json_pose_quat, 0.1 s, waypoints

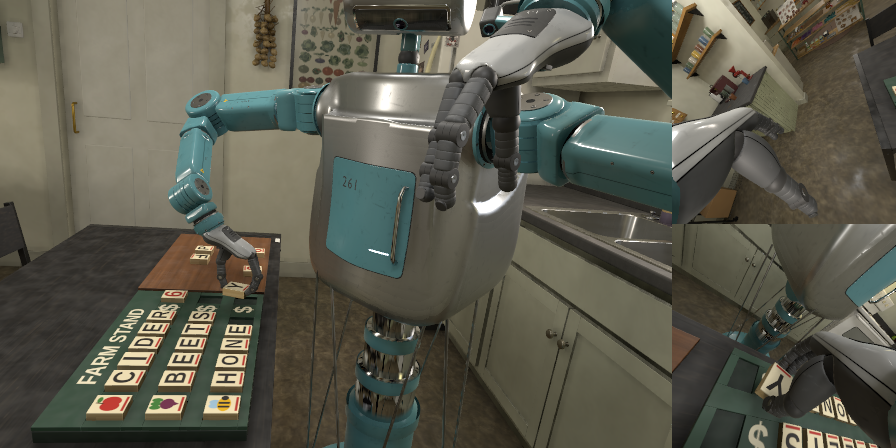R 243 -256 832, 0 -1 -100, -57 82 0, 46, tips 16 16 125, 21 77 126, 4 77 125. L 387 339 1183, 0 0 -100, -100 0 0, 96, tips 15 12 123, 21 -106 124, 4 -106 125. Base. Camera 709 509 1234, -68 -69 -27, -73 68 9
{"right": {"position": [0.243, -0.256, 0.832], "rotation": [0.002, 0.296, -0.955, 0.002], "gripper": 0.046, "thumb": [0.016, 0.016, 0.125], "index": [0.021, 0.077, 0.126], "middle": [0.004, 0.077, 0.125]}, "left": {"position": [0.387, 0.339, 1.183], "rotation": [0.000, -0.707, 0.707, 0.001], "gripper": 0.096, "thumb": [0.015, 0.012, 0.123], "index": [0.021, -0.106, 0.124], "middle": [0.004, -0.106, 0.125]}, "base": [0.000, 0.000, 0.000]}

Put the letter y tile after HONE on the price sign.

{"right": {"position": [0.254, -0.228, 0.830], "rotation": [0.001, 0.365, -0.931, 0.002], "gripper": 0.030, "thumb": [0.016, 0.027, 0.123], "index": [0.021, 0.070, 0.125], "middle": [0.004, 0.073, 0.125]}, "left": {"rotation": [0.000, -0.707, 0.707, 0.000]}}
